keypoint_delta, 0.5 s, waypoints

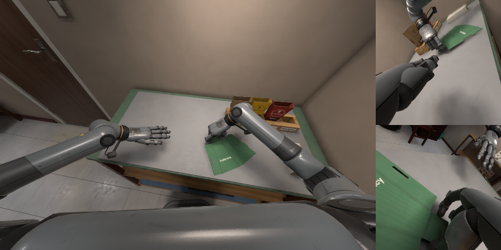R 147 611 352, -2 100 5, -98 -1 -22, 25, tips 17 18 108, 27 75 109, 6 45 65, -13 42 58. L -184 556 287, 14 99 6, -91 15 -37, 28, tips 58 -103 74, 33 -143 96, 6 -153 101, -22 -144 97. Base. Camera 631, 0 81 59, 100 0 0

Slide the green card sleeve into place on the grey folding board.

R473500555492500485523500522t500503499i499497499m500500500r500500500 L500500500497501499505499502t500500500i500500500m500500500r500501500 B500500500
